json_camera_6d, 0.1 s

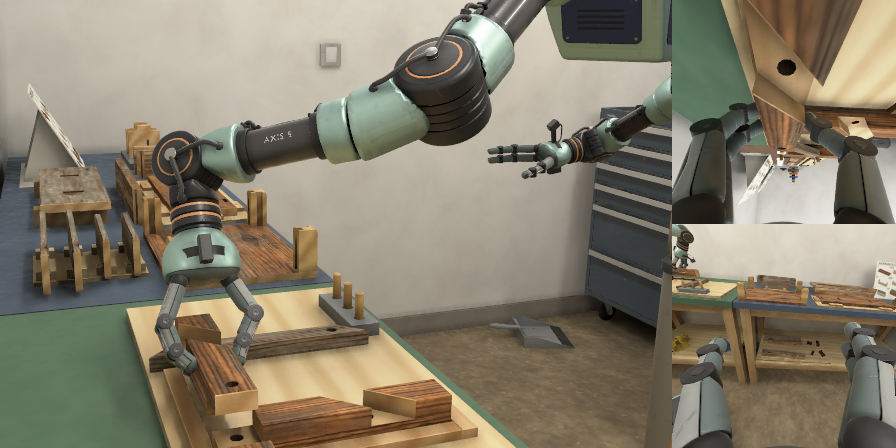R 402 -137 1855, -94 22 -27, -33 -36 87, 126, tips 0 -75 146, 12 74 147, -12 74 147. L -138 149 909, 17 94 -29, 94 -7 33, 38, tips 0 27 145, 12 -28 146, -12 -27 146. Base. Camera 1304, 1 -97 -24
{"right": {"position": [0.402, -0.137, 1.855], "rotation": [-0.094, -0.907, -0.411, -0.335, -0.360, 0.871], "gripper": 0.126, "thumb": [0.000, -0.075, 0.146], "index": [0.012, 0.074, 0.147], "middle": [-0.012, 0.074, 0.147]}, "left": {"position": [-0.138, 0.149, 0.909], "rotation": [-0.292, 0.334, 0.896, 0.941, -0.068, 0.332], "gripper": 0.038, "thumb": [0.000, 0.027, 0.145], "index": [0.012, -0.028, 0.146], "middle": [-0.012, -0.027, 0.146]}, "base": [0.000, 0.000, 0.000]}

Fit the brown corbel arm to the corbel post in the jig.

{"right": {"position": [0.402, -0.137, 1.855], "rotation": [-0.092, -0.907, -0.411, -0.334, -0.361, 0.871], "gripper": 0.126, "thumb": [0.000, -0.075, 0.146], "index": [0.012, 0.074, 0.147], "middle": [-0.012, 0.074, 0.147]}, "left": {"position": [-0.137, 0.151, 0.909], "rotation": [-0.292, 0.333, 0.897, 0.941, -0.067, 0.332], "gripper": 0.023, "thumb": [0.000, -0.001, 0.133], "index": [0.012, -0.004, 0.139], "middle": [-0.012, -0.005, 0.139]}, "base": [0.000, 0.000, -0.001]}
